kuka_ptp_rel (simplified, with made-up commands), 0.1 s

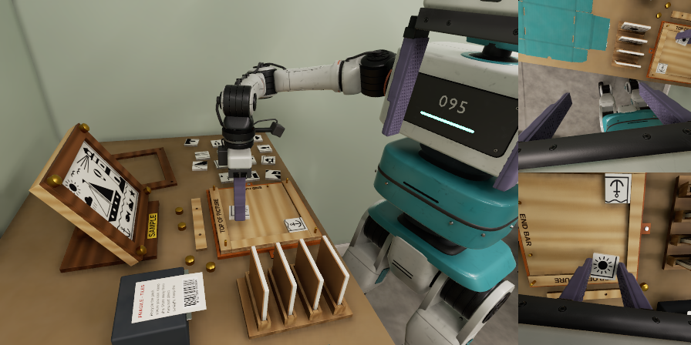R joints 68 55 -67 110 82 -94 -101, 435 -241 928, 2 8 -100, 44 89 8, 47. L joints 144 27 -104 95 138 -99 65, 358 105 1237, 0 0 -100, 0 -100 0, 128. Torso joints 385. Base. Camera 708 259 1391, -46 -71 -53, -85 52 5

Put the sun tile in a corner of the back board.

R: PTP_REL {A1 -0.28, A2 -1.12, A3 -0.29, A4 -0.89, A5 -0.59, A6 0.94, A7 -3.21}
R: GRIP(37.1)
